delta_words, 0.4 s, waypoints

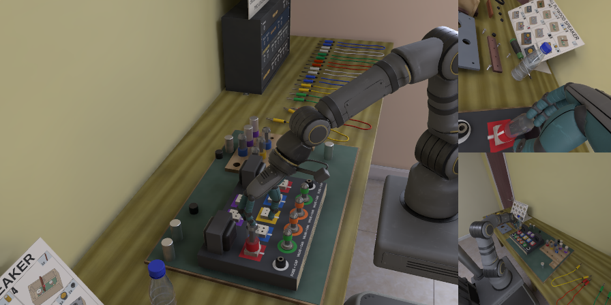R 33 634 702, -1 100 -1, -95 -2 -32, 30, tips 13 18 105, 18 60 105, 3 60 105. Base. Camera 781, -3 55 83, 100 5 0

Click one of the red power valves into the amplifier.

R right 2 down 12 away 1 tipaway 1 tipright 1 open 1t500499500i499500500m501503501 B500500500
